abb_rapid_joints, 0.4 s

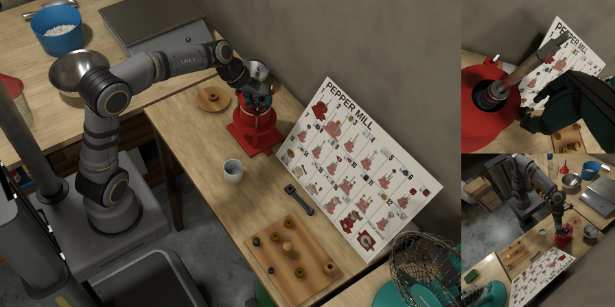R joints -26 11 -17 100 -35 51 70, 525 7 200, 0 -2 -100, 74 -67 1, 18, tips 13 18 105, 12 61 106, 5 37 62. Torso joints 571. Base. Camera -2 -683 1183, 31 49 -81, 84 -54 0
MoveAbsJ [-26.0,11.1,-17.0,99.7,-34.8,50.9,70.0], vmax, fine, tool0;
g_MoveTo 17.8;
Set_thumb [13.1,18.3,104.8];
Set_index [12.5,60.7,105.5];
Set_middle [5.1,36.8,62.4];
Set_torso [571.1];
Set_base [0.0,0.0,0.0];

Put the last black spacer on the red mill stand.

MoveAbsJ [-16.9,6.4,-19.6,101.7,-25.3,45.2,48.8], vmax, fine, tool0;
g_MoveTo 17.4;
Set_thumb [13.3,18.2,104.8];
Set_index [12.3,60.4,105.5];
Set_middle [5.1,36.9,62.6];
Set_base [0.0,0.1,0.0];
